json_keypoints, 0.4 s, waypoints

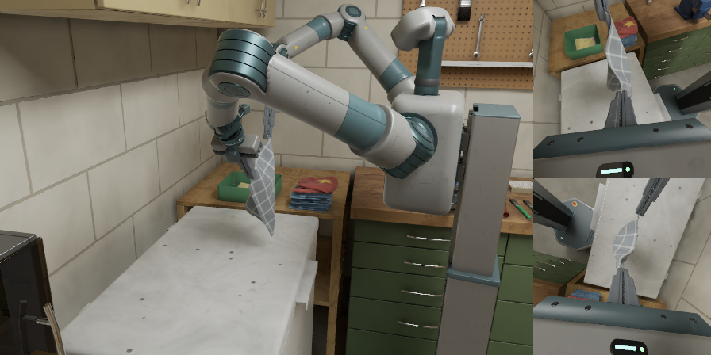R 533 -55 358, 4 12 -99, 94 33 8, 2. L 513 117 279, 1 -65 -76, -100 -3 1, 2. Base. Camera -35 1243 665, 38 -87 -30, -91 -40 1
{"right": {"points": [528.2, -69.2, 477.4, 523.2, -58.7, 357.5, 543.7, -51.6, 359.2]}, "left": {"points": [511.3, 194.5, 370.1, 502.0, 116.4, 278.8, 523.7, 117.0, 278.6]}, "base": [0.0, 0.0, 0.000]}

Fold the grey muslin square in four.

{"right": {"points": [523.2, -92.4, 444.1, 517.6, -71.8, 325.6, 537.3, -68.2, 327.0]}, "left": {"points": [516.4, 181.5, 389.5, 507.2, 125.7, 283.2, 527.2, 125.8, 283.3]}, "base": [0.1, -0.1, 0.000]}
